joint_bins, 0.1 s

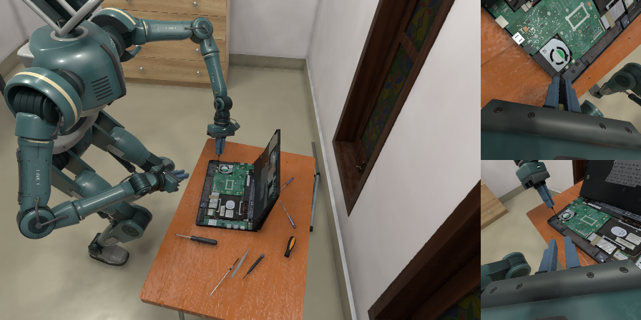R joints 1 41 -47 115 -129 24 -26, 352 -38 130, 42 77 -47, 88 -48 0, 14. L joints 85 39 -136 89 -62 23 -20, 438 178 69, 4 -41 -91, -73 -63 26, 9. Torso joints 245. Base. Camera 685 -828 1069, -11 70 -71, 98 20 5

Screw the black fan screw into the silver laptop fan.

129 128 126 125 130 125 126 33 116 133 145 125 113 136 133 0 132 128 128 128
